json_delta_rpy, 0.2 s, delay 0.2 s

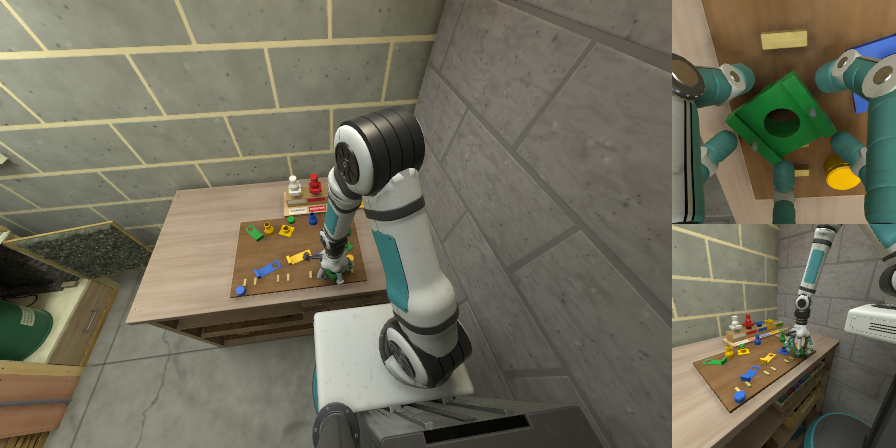R 382 141 44, 0 0 -100, 53 -85 0, 75, tips 0 -45 147, 44 -14 146, 27 37 146, -27 37 147, -43 -14 147. Base. Head -7 54. Camera 14 179 876, 58 -7 -81, -12 -99 0

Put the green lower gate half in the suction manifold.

{"arm": {"grip": 0.38, "thumb": {"thumb_x": 0.0, "thumb_y": 4.1, "thumb_z": 0.0}, "index": {"index_x": -2.7, "index_y": 0.7, "index_z": 1.0}, "middle": {"middle_x": -2.2, "middle_y": -1.7, "middle_z": 1.0}, "ring": {"ring_x": 2.1, "ring_y": -3.0, "ring_z": 0.0}, "little": {"little_x": 3.6, "little_y": 1.4, "little_z": 0.0}}}
